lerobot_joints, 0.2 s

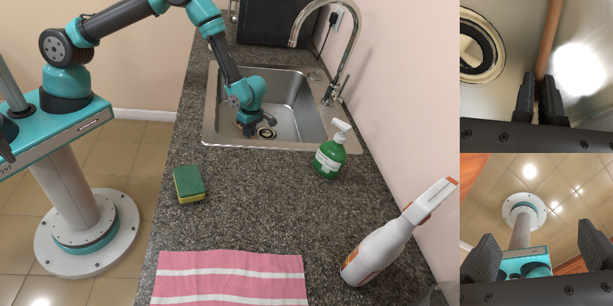R joints -15 16 104 -21 67 25, 542 -246 1136, 0 0 -100, 0 -100 0, 94. L joints 21 47 94 -30 31 -12, 637 494 772, 9 -3 -100, -27 -96 1, 10. Camera 995 -255 1475, -35 61 -71, 82 57 8
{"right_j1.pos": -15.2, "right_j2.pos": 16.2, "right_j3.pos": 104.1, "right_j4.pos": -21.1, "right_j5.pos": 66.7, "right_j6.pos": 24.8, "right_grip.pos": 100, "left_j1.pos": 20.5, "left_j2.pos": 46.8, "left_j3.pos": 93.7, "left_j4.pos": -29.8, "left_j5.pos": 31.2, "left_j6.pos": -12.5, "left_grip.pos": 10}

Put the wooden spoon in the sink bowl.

{"right_j1.pos": -15.2, "right_j2.pos": 16.2, "right_j3.pos": 104.0, "right_j4.pos": -21.1, "right_j5.pos": 66.7, "right_j6.pos": 24.8, "right_grip.pos": 100, "left_j1.pos": 20.6, "left_j2.pos": 47.2, "left_j3.pos": 93.7, "left_j4.pos": -30.2, "left_j5.pos": 30.7, "left_j6.pos": -12.2, "left_grip.pos": 0}
